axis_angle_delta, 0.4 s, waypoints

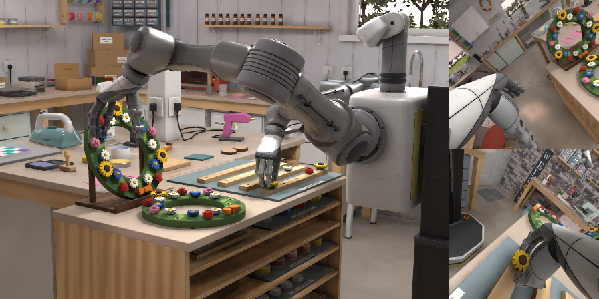R 507 -192 906, 0 0 -100, -11 99 0, 50, tips 13 18 134, 26 84 135, 7 85 135, -11 43 71. L 523 497 1151, 0 0 -100, -100 0 0, 104, tips 9 10 133, 25 -112 135, 6 -113 135, -11 -113 131. Base. Camera -546 1704 1421, 53 -82 -19, -84 -54 1

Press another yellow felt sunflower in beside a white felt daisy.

right position: 0.0 0.0 -0.2; rotation: 0.01 -0.65 -0.76 0.4; gripper: 3.9; thumb: 0.1 0.4 0.0; index: 0.0 -0.4 0.0; middle: 0.0 -0.7 0.0; ring: 0.0 0.0 0.0
left position: 0.0 0.0 0.0; rotation: 0.40 -0.90 -0.18 0.1
base: 0.0 0.1 0.0
